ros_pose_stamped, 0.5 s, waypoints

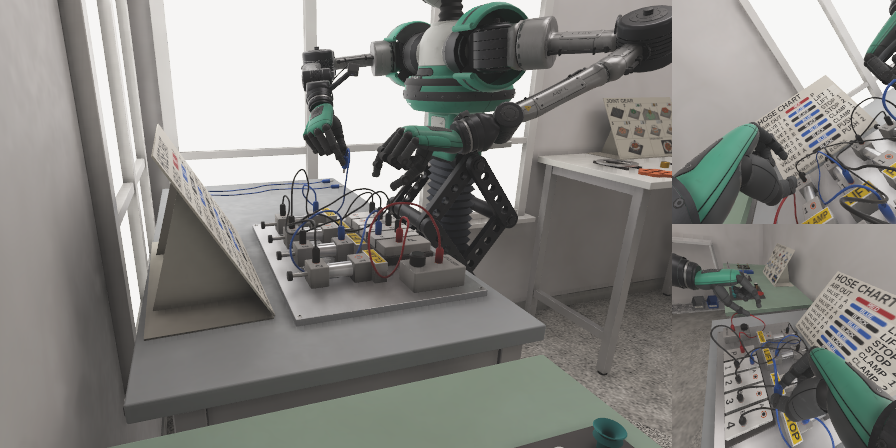R 378 196 184, -39 26 -88, 62 78 -4, 2, tips 18 34 125, 16 58 127, 6 45 63, -10 42 56, -22 41 51. L 372 436 191, 57 -16 -81, -81 7 -59, 15, tips 15 -26 124, 15 -68 125, 6 -44 74, -10 -40 66, -21 -39 59. Base. Camera 698 1172 365, -28 -91 -31, -95 30 0
right_pose: {position: {x: 0.3777, y: 0.1957, z: 0.1837}, orientation: {x: -0.326, y: -0.913, z: -0.061, w: 0.236}}
right_gripper: {position: 0.0021}
right_thumb: {thumb_x: 0.0184, thumb_y: 0.0344, thumb_z: 0.1249}
right_index: {index_x: 0.0156, index_y: 0.0578, index_z: 0.1269}
right_middle: {middle_x: 0.0065, middle_y: 0.0452, middle_z: 0.0626}
right_ring: {ring_x: -0.0103, ring_y: 0.0424, ring_z: 0.0561}
right_little: {little_x: -0.0217, little_y: 0.0415, little_z: 0.0512}
left_pose: {position: {x: 0.3718, y: 0.4357, z: 0.1908}, orientation: {x: -0.630, y: 0.711, z: -0.262, w: 0.169}}
left_gripper: {position: 0.0146}
left_thumb: {thumb_x: 0.0148, thumb_y: -0.0261, thumb_z: 0.1242}
left_index: {index_x: 0.0149, index_y: -0.0678, index_z: 0.1249}
left_middle: {middle_x: 0.0064, middle_y: -0.0436, middle_z: 0.0738}
left_ring: {ring_x: -0.0098, ring_y: -0.0400, ring_z: 0.0658}
left_little: {little_x: -0.0213, little_y: -0.0394, little_z: 0.0593}
base: {forward: 0.0000, left: 0.0000, turn_left: 0.000}

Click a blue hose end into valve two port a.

right_pose: {position: {x: 0.3537, y: 0.2869, z: 0.1287}, orientation: {x: -0.315, y: -0.886, z: -0.117, w: 0.319}}
right_gripper: {position: 0.0000}
right_thumb: {thumb_x: 0.0174, thumb_y: 0.0556, thumb_z: 0.1168}
right_index: {index_x: 0.0189, index_y: 0.0368, index_z: 0.1187}
right_middle: {middle_x: 0.0065, middle_y: 0.0452, middle_z: 0.0625}
right_ring: {ring_x: -0.0106, ring_y: 0.0428, ring_z: 0.0558}
right_little: {little_x: -0.0212, little_y: 0.0414, little_z: 0.0512}
left_pose: {position: {x: 0.3719, y: 0.4351, z: 0.1904}, orientation: {x: -0.631, y: 0.711, z: -0.261, w: 0.168}}
left_gripper: {position: 0.0150}
left_thumb: {thumb_x: 0.0146, thumb_y: -0.0260, thumb_z: 0.1244}
left_index: {index_x: 0.0150, index_y: -0.0676, index_z: 0.1252}
left_middle: {middle_x: 0.0063, middle_y: -0.0438, middle_z: 0.0741}
left_ring: {ring_x: -0.0098, ring_y: -0.0401, ring_z: 0.0659}
left_little: {little_x: -0.0211, little_y: -0.0394, little_z: 0.0593}
base: {forward: 0.0000, left: -0.0001, turn_left: 0.000}
